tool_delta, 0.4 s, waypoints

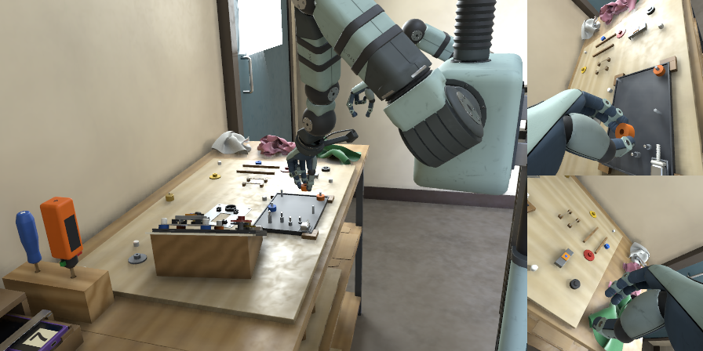R 279 326 1379, 0 100 0, -89 -1 45, 27, tips 12 19 104, 20 60 106, 5 59 106, -8 34 55. L 76 409 1023, 3 100 -3, 44 -5 -90, 14, tips 13 -25 104, 21 -51 106, 5 -52 105, -8 -36 47. Base. Camera 527, -2 35 94, 100 6 0

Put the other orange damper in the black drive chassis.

R500500500500500500499t500500500i501500500m500500500r500500500 L500500500500500500487t501492498i499506499m500503499r500500500 B507535393
